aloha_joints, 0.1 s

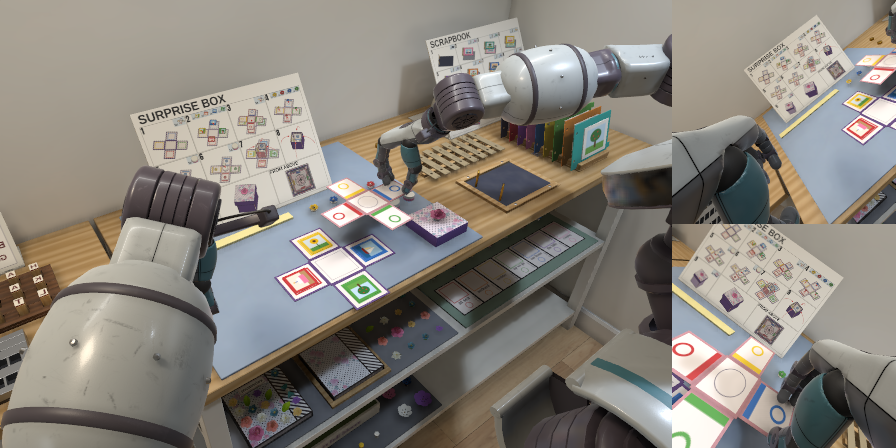R joints 150 48 -109 115 70 -64 67, 763 -132 933, 0 1 -100, 99 12 0, 36, tips 22 28 152, 29 80 153, 6 89 155. L joints 152 87 -92 126 86 -76 30, 603 401 1029, 0 0 -100, -99 17 0, 35, tips 23 -20 140, 23 -96 142, 9 -54 93. Torso joints 275. Base. Camera 67 549 1548, 64 -47 -61, -59 -81 0
[2.657, 1.521, -1.614, 2.192, 1.508, -1.328, 0.530, 0.30, 0.023, -0.020, 0.140, 0.023, -0.096, 0.142, 0.009, -0.054, 0.093, 2.611, 0.838, -1.907, 2.002, 1.218, -1.114, 1.169, 0.30, 0.022, 0.028, 0.152, 0.029, 0.080, 0.153, 0.006, 0.089, 0.155, 0.275, 0.000, 0.000, 0.000]

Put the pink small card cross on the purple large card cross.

[2.657, 1.522, -1.614, 2.192, 1.508, -1.326, 0.530, 0.29, 0.023, -0.020, 0.140, 0.023, -0.096, 0.142, 0.009, -0.054, 0.093, 2.621, 0.750, -1.901, 2.052, 1.196, -1.181, 1.350, 0.18, 0.022, 0.040, 0.150, 0.029, 0.079, 0.153, 0.006, 0.080, 0.153, 0.274, 0.000, 0.000, 0.000]
